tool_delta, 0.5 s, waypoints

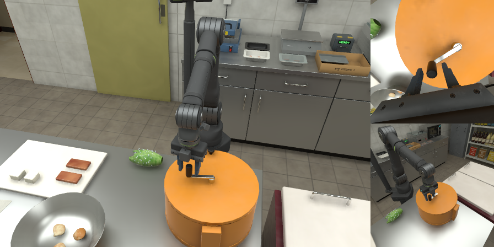R 13 715 688, 0 100 0, 93 0 -38, 48. Camera 951, 0 60 80, 100 0 0

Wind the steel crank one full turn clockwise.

R501499512500500501452
